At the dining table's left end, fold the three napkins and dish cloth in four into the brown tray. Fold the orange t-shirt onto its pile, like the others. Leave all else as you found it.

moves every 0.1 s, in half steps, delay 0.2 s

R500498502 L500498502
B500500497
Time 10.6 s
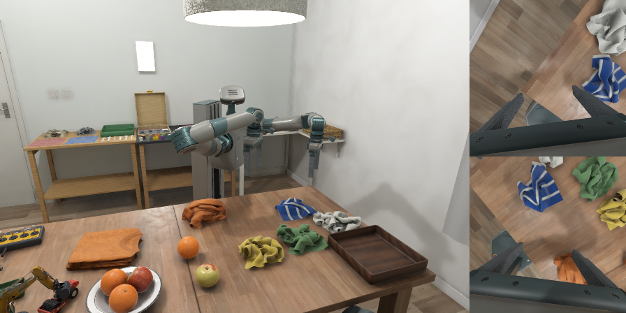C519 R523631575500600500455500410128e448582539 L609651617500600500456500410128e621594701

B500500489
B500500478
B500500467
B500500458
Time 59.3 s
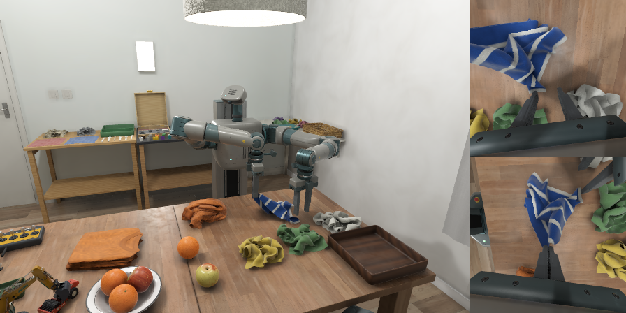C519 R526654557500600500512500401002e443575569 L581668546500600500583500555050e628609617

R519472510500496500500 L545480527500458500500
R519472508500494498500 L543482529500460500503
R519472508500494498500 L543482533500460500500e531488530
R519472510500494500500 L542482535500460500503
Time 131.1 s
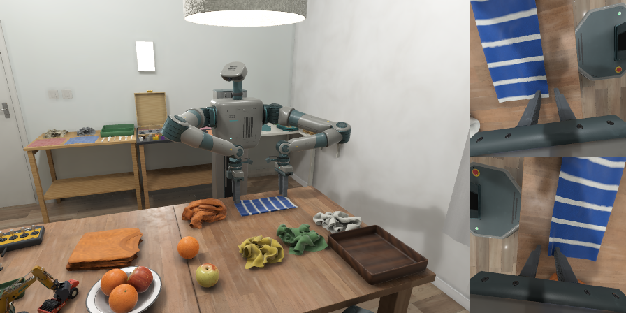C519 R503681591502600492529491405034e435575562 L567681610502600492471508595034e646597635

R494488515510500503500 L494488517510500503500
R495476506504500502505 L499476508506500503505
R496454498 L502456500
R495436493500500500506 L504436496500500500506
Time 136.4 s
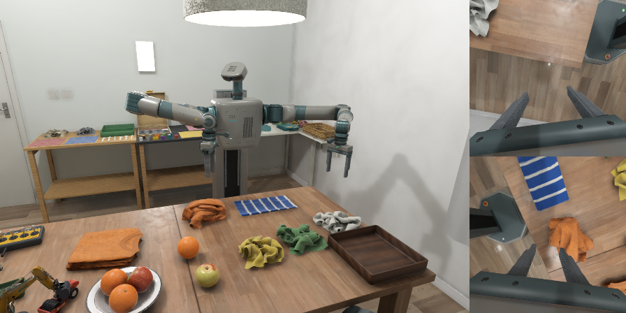C519 R471638580500600500477500403060e388551586 L645656626500600500440500580100e671582706

L421498467500480500491e500488432
L392498456500472500500
L386500455500468500495
L388502457500468500500
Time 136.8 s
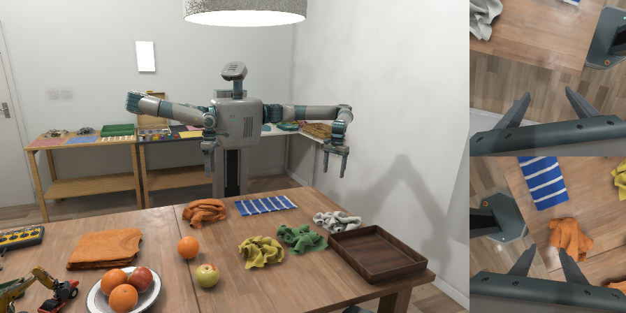C519 R471638581500600500477500403060e388551586 L634656621500600500432500574091e671581697

L390504459500468500496
L394504460500468500500e480496391
R500498502 L396504460500468502496e474496392
L398506460500470502500e470496394
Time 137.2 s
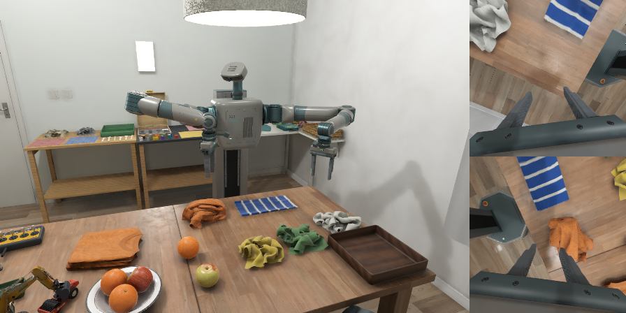C519 R470638580500600500477500403060e388551586 L615657613501600500419500559082e669581678

L402506461500470502495
L404506461500468500500
L406508463498468500496
L410510464498468500500
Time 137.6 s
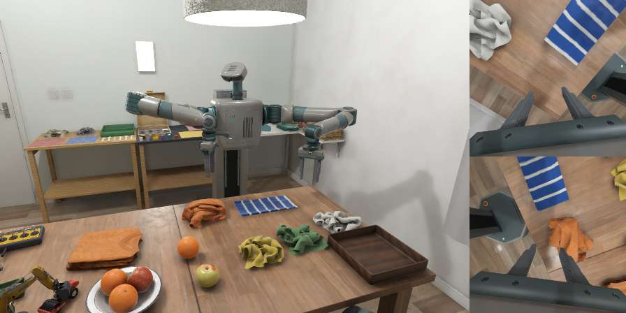C519 R471638580500600500477500403060e388551586 L598658606500600501409500543073e662580660

L411510466498468502495
L415510466500468502500
L417510468500470502496e443506417
L419510469500470500500
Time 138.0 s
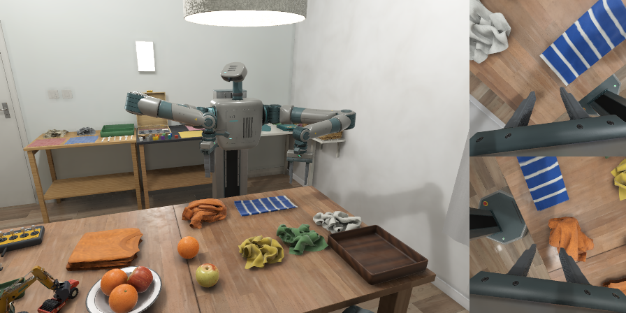C519 R470638580500600500477500403060e388551586 L582660600500600500403500524064e654582643

L421510469498470500500
L425512469498472502500
L427514470498474502496
L431516472500476502500
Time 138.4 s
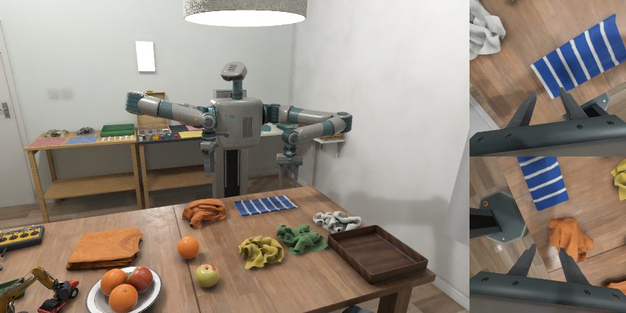C519 R470638580500600500477500403060e388551586 L566663593500600500400500504056e643583630

L433520472500478500500
L435522472500478500500
L436524475498478500496
L440526477498478502500e448518460
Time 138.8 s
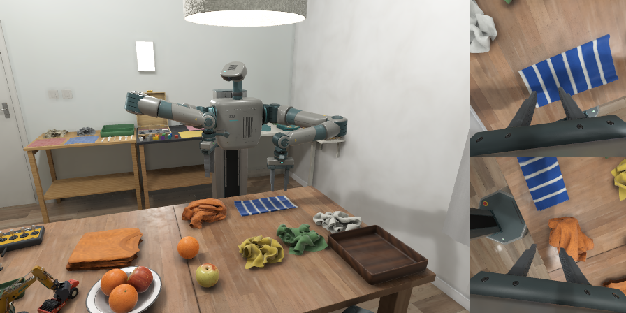C519 R470638580500600500477500403060e388551586 L555666589501600501400501491056e633587620

L442526477498478502500
L446528478498478500500
L450526478500478500500
L465520486500484500500
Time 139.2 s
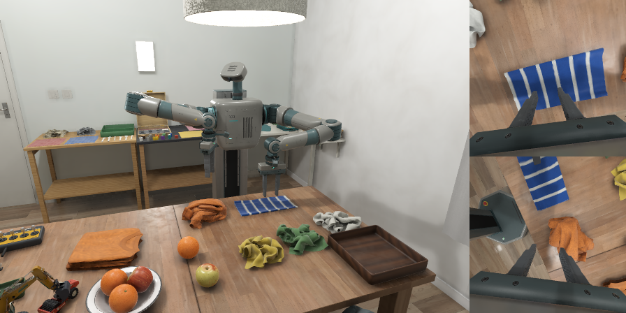C519 R470638580500600500477500403060e388551586 L544671584501600500403501476052e623590613

L483510494500492502497
hold
hold
hold
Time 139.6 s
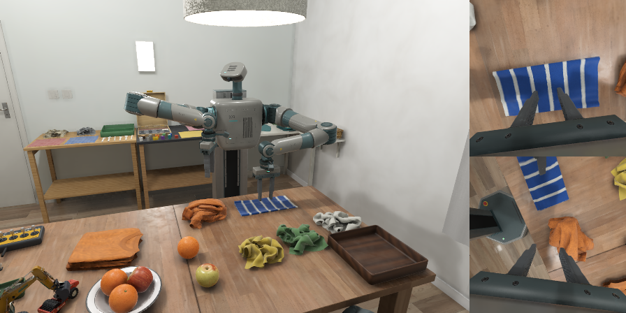C519 R470638580500600500477500403060e388551586 L540674582500600501404500471049e619592611

hold
L502498502
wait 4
L504498502
hold
hold
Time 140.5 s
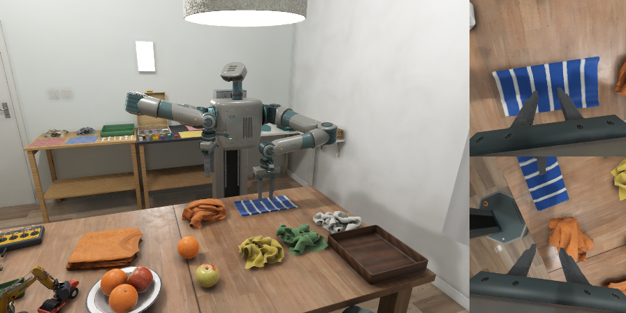C519 R470638580500600500477500403060e388551586 L540673583500600500404500471049e619593611

hold
hold
L500512502
L500526502
L500536502
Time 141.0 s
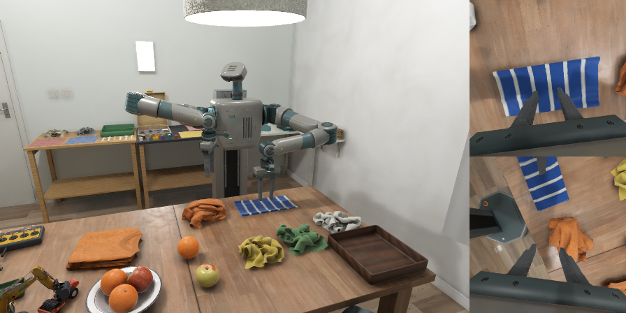C519 R470638580500600500477500403060e388551586 L541674583500600500404500471049e620593611

L502536502498500500500
L500528502
L500518502
L500510504
